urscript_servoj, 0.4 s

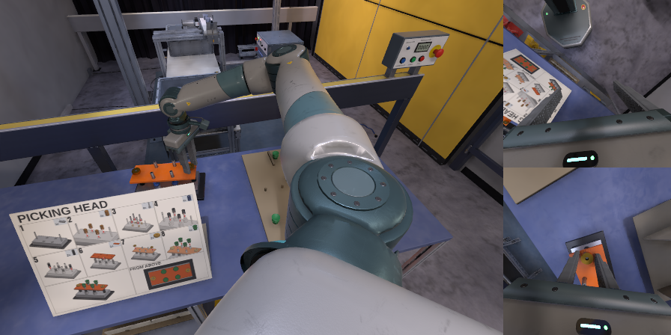R joints 88 66 -107 91 -91 71 -162, 576 -514 120, 0 0 -100, -13 99 0, 38. L joints 85 35 -63 120 -81 113 -94, 498 155 367, 0 0 -100, 0 100 0, 128. Torso joints 814. Base. Head -62 45. Camera 94 -74 722, 33 -63 -70, -89 -46 0
servoj([1.5323, 1.1556, -1.8671, 1.5889, -1.5928, 1.2386, -2.8282]) # right
rq_move(180) # right
servoj([1.4820, 0.6087, -1.0985, 2.0911, -1.4206, 1.9719, -1.6464]) # left
rq_move(0) # left
set_torso([0.814])
set_base([0.000, 0.000, 0.0000])
set_head([-1.0888, 0.7785])

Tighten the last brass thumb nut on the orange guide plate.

servoj([1.5342, 1.1547, -1.8685, 1.5929, -1.6011, 1.2392, -2.8208]) # right
rq_move(255) # right
set_base([0.000, 0.000, 0.0003])
